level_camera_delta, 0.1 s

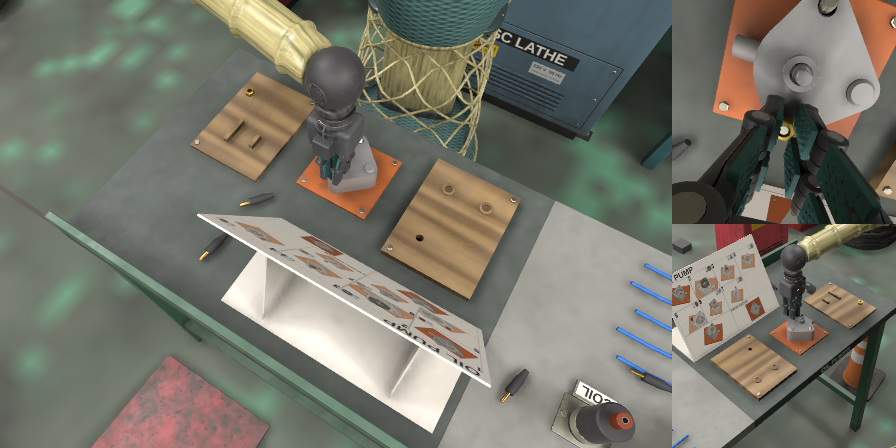R 0 743 491, 0 100 0, 86 0 -51, 13. Camera 824, 0 89 45, 100 0 0

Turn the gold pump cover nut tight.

R499500500500552501487
